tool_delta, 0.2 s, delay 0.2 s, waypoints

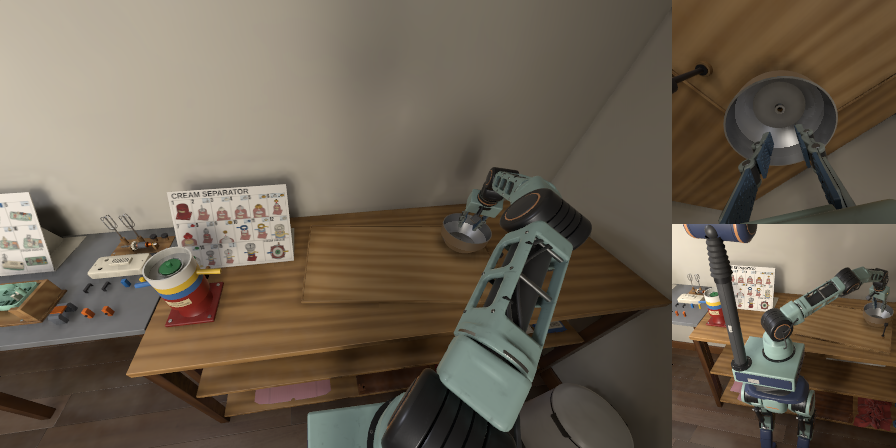R 523 640 709, 14 93 34, -92 -1 39, 40. Base. Camera 761, 0 67 74, 100 0 0

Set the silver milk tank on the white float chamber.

R523499559500500500500 B500500500
